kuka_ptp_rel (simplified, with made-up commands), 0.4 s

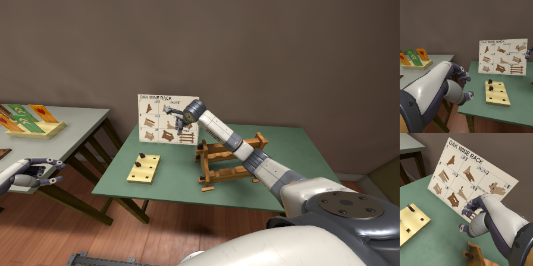R joints 43 23 -33 94 28 -80 51, 654 -132 1004, 4 31 -95, 98 -19 -3, 26, tips 15 26 124, 24 67 126, 6 67 126, -10 40 66, -22 39 60. L joints 5 45 15 114 73 -64 17, 527 319 1082, 22 -57 -79, -96 0 -26, 26, tips 15 -26 124, 23 -67 126, 6 -68 125, -10 -40 66, -21 -39 60. Torso joints 777. Base. Head -23 44. Camera 126 -32 1493, 66 -28 -69, -39 -92 0

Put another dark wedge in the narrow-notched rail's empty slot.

R: PTP_REL {A1 -0.19, A2 -9.68, A3 -6.34, A4 -1.69, A5 -8.90, A6 2.75, A7 11.61}
L: PTP_REL {A1 0.05, A2 0.01, A3 -0.06, A4 0.04, A5 -0.06, A6 -0.01, A7 0.08}
L: GRIP(26.9)
